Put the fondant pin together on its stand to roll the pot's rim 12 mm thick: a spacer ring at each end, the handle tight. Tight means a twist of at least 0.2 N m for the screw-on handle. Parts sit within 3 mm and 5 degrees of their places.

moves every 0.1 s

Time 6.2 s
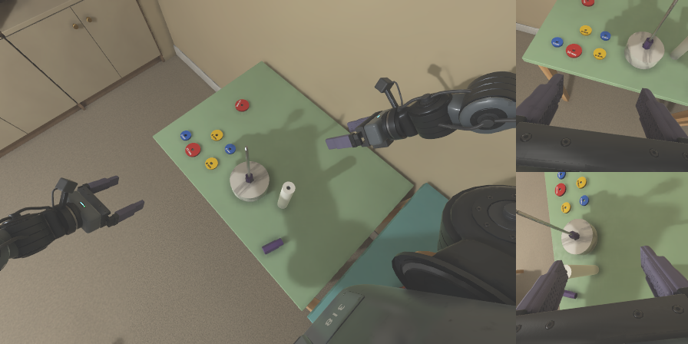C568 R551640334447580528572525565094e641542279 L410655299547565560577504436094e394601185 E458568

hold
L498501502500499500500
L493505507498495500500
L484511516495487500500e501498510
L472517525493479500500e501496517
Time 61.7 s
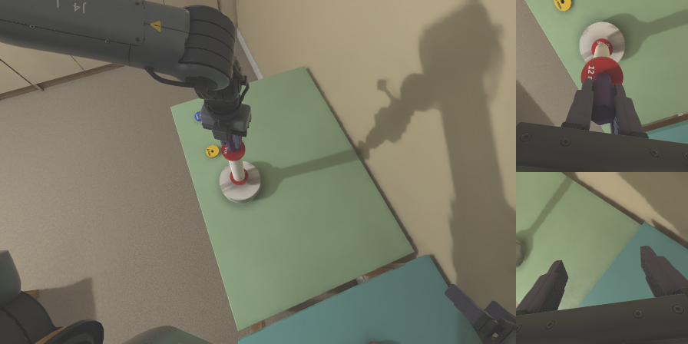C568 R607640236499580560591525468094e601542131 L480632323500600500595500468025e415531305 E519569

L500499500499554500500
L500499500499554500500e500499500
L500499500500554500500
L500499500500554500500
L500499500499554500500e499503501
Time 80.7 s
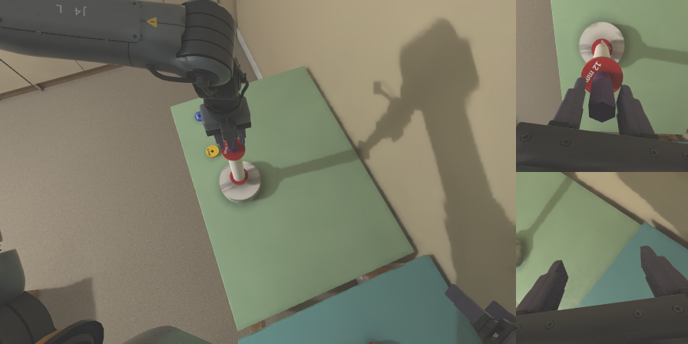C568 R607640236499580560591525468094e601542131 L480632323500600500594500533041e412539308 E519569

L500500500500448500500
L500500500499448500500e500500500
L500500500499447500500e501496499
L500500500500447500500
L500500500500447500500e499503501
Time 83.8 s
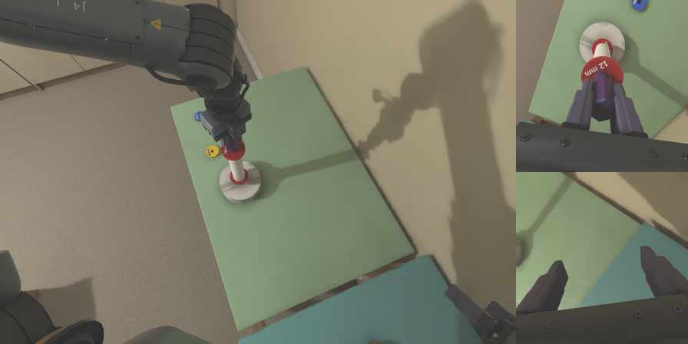C569 R607640236499580560591525468094e601542131 L480632323500600500584500555025e415531305 E519569

L500500500500553499500e499501500
L500499500500553500500
L501499500500553500500
L500499500500553500500e499502501
L500499500500553500500
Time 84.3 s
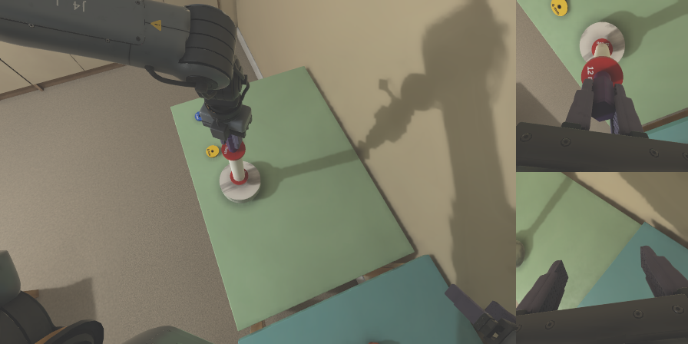C569 R607640236499580560591525468094e601542131 L480632323500600500591500458025e415531305 E519569

L500499500499552500500
L500499500499553500500e499501500
L500499500500553500500
L500499500500553500500
L500499500499553500500e499502501
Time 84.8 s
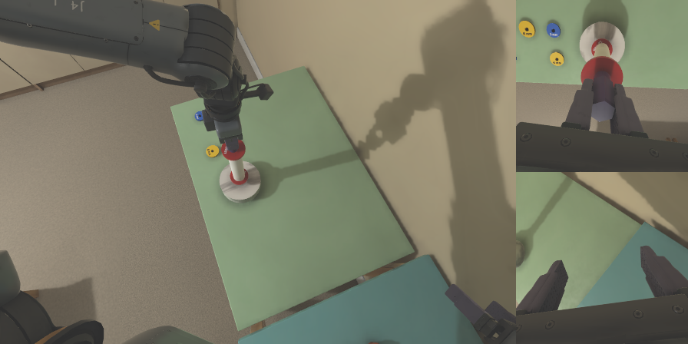C569 R607640236499580560591525468094e601542131 L480632323500600500513500401025e416530305 E519569

L500499500499553500500
L500499500500553500500
L500499500500553500500e499502501
L500499500500552500500
L500499500500549500500
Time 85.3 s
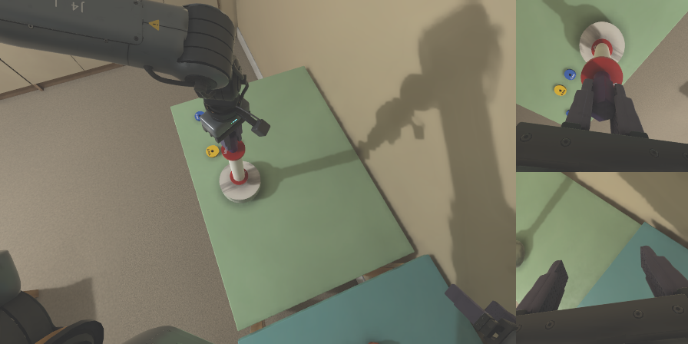C569 R607640236499580560591525468094e601542131 L480632323500600500423500436025e415531305 E519569

L500499500500531500500
hold
hold
hold
L500499500499500500516
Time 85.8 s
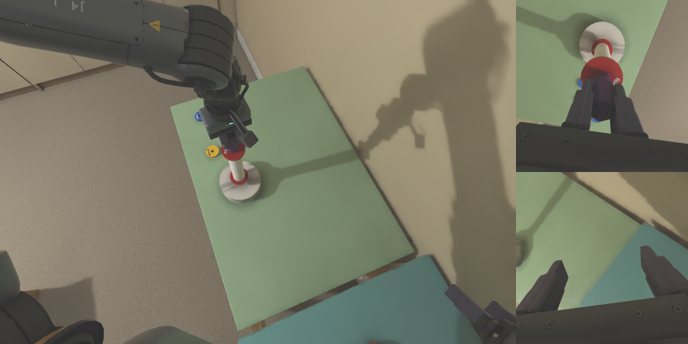C569 R607640236499580560591525468094e601542131 L480632323500600500409500459025e416530305 E519569

hold
L500499500
L500499500500500500500
hold
hold
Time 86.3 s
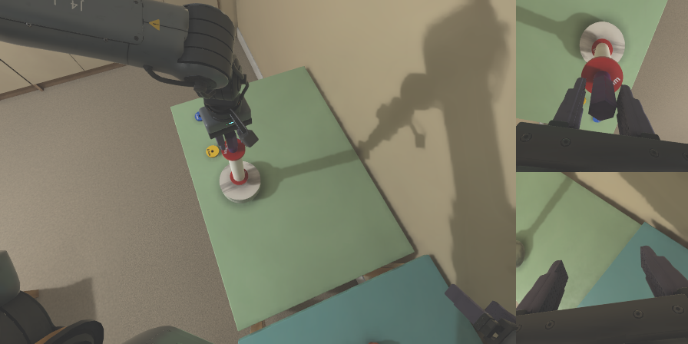C568 R607640236499580560591525468094e601542131 L480632323500600500409500459041e416530305 E519569

L500500500500488500500
L500500500500467500500
L500500500499452500500
L500500500500448500500
L500500500500448500500
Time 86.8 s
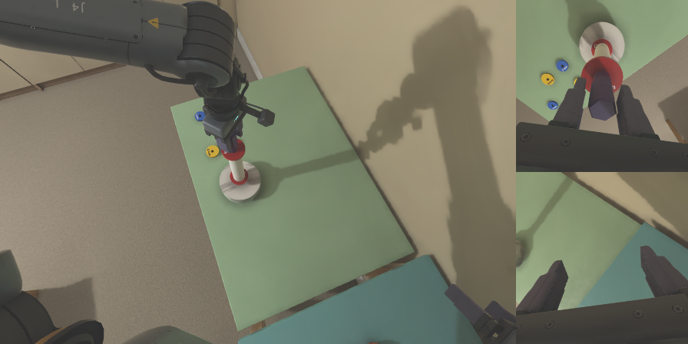C568 R607640236499580560591525468094e601542131 L480632323500600500460500408041e414534306 E519569

L500500500500448500500e498508503
L500500500500447500500
L500500500500447500500
L500501500500447500500e499506502
L500500500500447500500
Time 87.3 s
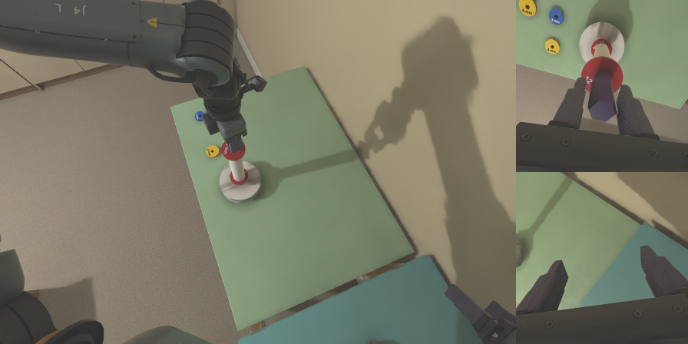C568 R607640236499580560591525468094e601542131 L480632323500600500548500412041e412538308 E519569

L500500500500448500500
L500500500500448500500e502497499
L500500500500447500500
L500499500500447500500
L500500500499447500500e502497499
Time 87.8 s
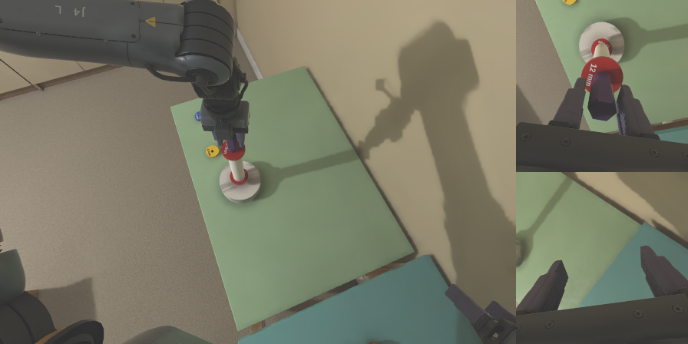C568 R607640236499580560591525468094e601542131 L480632323501600500600499503041e411540308 E519569

L500500500499448500500
L500500500500448501500e501501501
L500501500500447501500
L501500500500447500500e501497499
L500500500500447500500
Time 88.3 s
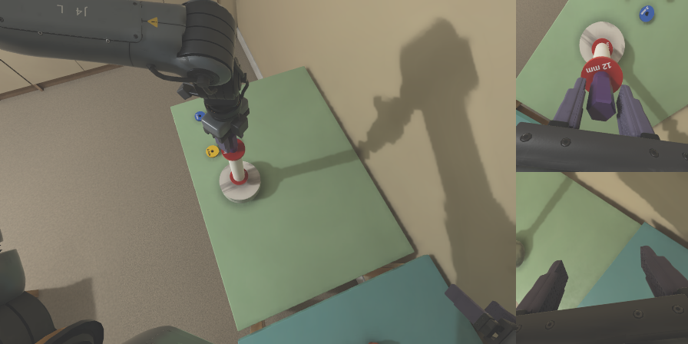C568 R607640236499580560591525468094e601542131 L480632323500600500551500586041e412539308 E519569

L500499500500448500500e499501500
L500500500500448500500e500497499
L500500500500447500500e501496499
L500500500500447500500
L500500500500447500500e499501500
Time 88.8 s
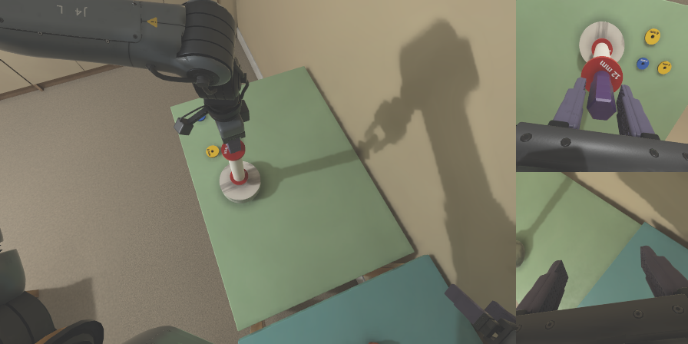C568 R607640236499580560591525468094e601542131 L480632323500600500454500589041e412539308 E519569

L500500500500448500500e501495498
L500500500500460500500
L500500500499480500500
hold
L500500500500500500500
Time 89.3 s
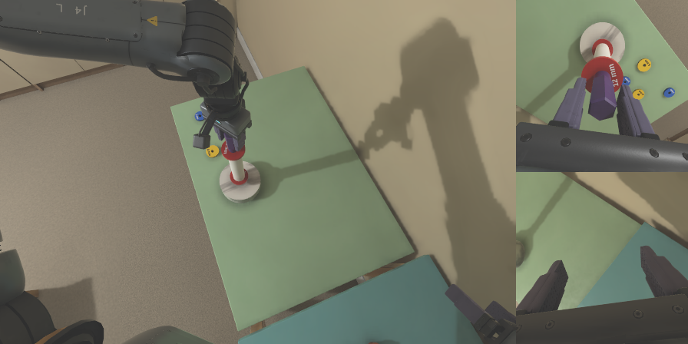C568 R607640236499580560591525468094e601542131 L480632323500600499418501558041e412539308 E519569

L500500500500501500460
hold
hold
hold
hold
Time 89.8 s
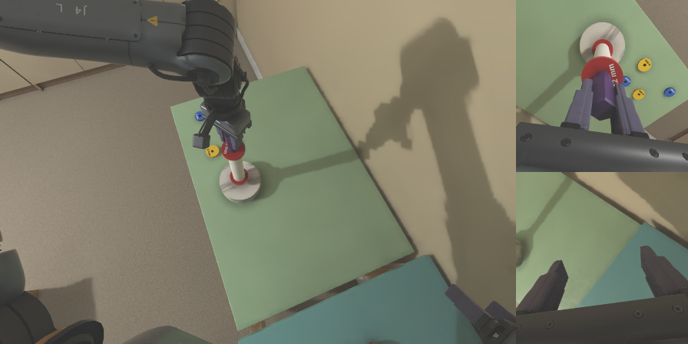C568 R607640236499580560591525468094e601542131 L480632323500600499419501559026e412539308 E519569

hold
hold
hold
L500500500501512500500
L500500500501533500500e502493498
L500500500500548500500
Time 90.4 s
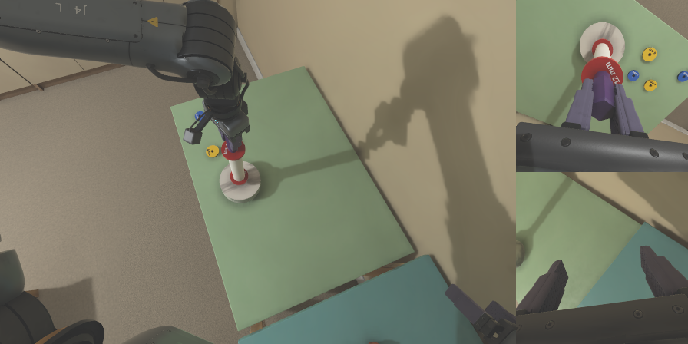C568 R607640236499580560591525468094e601542131 L480632323500600499442500582025e413538308 E519569

L500500500500552500500e503491497
L500500500500553500500
L500500500500553500500e503490496
L500500500500553499500
L500500500500553499500
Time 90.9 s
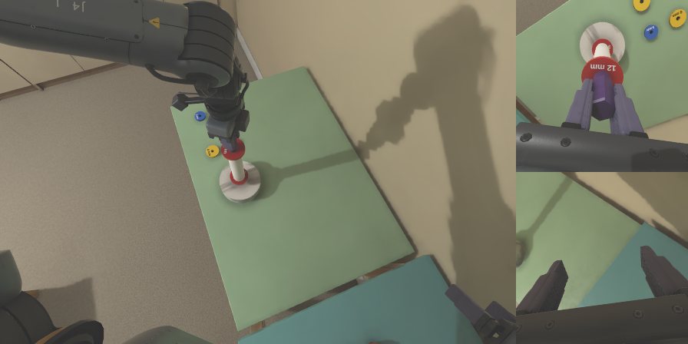C568 R607640236499580560591525468094e601542131 L480632323500600499529501596025e414533306 E519569

L500500500500552499500e503490496
L500500500500552499500e501496498
L500500500500553500500
L500500500500553500500
L500500500500553499500e498502501
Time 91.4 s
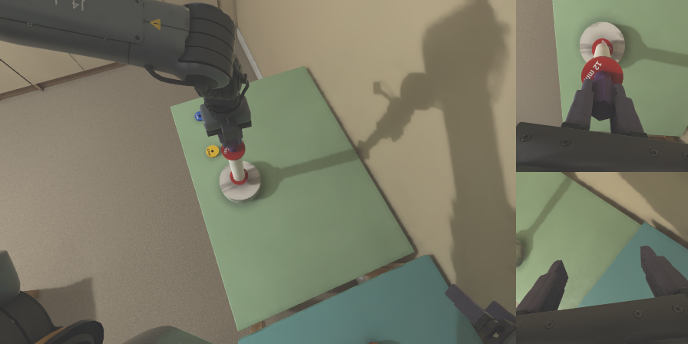C568 R607640236499580560591525468094e601542131 L480632323500600500599500517025e416530305 E519569

L500500500500553499500
L500500500500553500500
L501500500500553500500e498505502
L500499500500552500500
L500499500500552499500
